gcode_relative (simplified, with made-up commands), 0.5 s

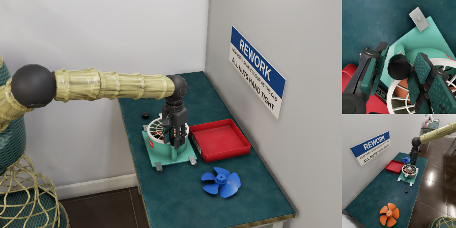R 730 -471 113, 0 0 -100, -48 88 0, 39. Camera 318 -1510 1025, 29 76 -58, 93 -36 0

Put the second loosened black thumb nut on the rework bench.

G91 G1 X-0.1 Y0.0 Z0.3 A0.0 B-0.4 C-60.0 S39.3
